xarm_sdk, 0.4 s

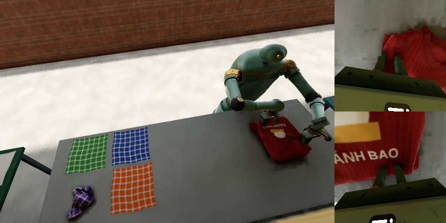R 440 -65 867, 0 0 -100, 2 -100 0, 25. L 660 115 864, 17 2 -98, 2 -100 -1, 25. Base. Camera 999 -917 1955, -61 10 -78, 21 98 -4
right.set_servo_cartesian([440.1, -64.5, 866.9, -180.0, -0.2, 1.3])
right.set_gripper_position(189)
left.set_servo_cartesian([660.4, 115.3, 864.1, -179.3, -10.1, 0.9])
left.set_gripper_position(194)
base.move(0.0, 0.0, 0.0)

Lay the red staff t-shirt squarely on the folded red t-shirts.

right.set_servo_cartesian([439.3, -76.2, 864.7, -180.0, -0.1, 1.3])
left.set_servo_cartesian([660.5, 115.3, 863.7, -179.2, -10.0, 0.9])
